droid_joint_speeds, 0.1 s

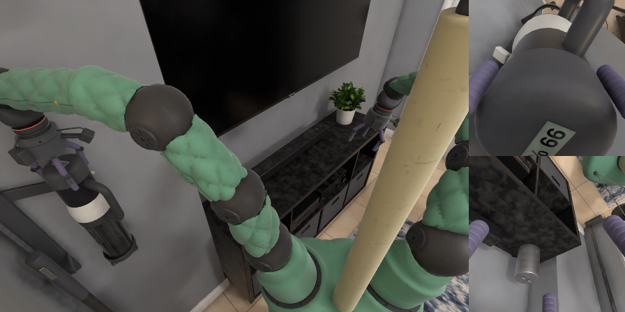R joints 7 32 9 83 -5 58 -132, 580 -217 445, -3 28 -96, -79 -59 -15, 102. L joints 74 -4 5 72 -5 87 60, 135 676 718, 2 3 -100, -71 -71 -4, 91. Torso joints 392. Camera -267 176 1116, 75 13 -64, 8 -99 -11

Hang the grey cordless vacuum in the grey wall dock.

[0.01, 0.00, 0.00, 0.00, 0.01, 0.00, -0.02, 0.00, 0.06, 0.05, 0.00, -0.05, 0.08, 0.07, -0.06, 0.20, 0.000]
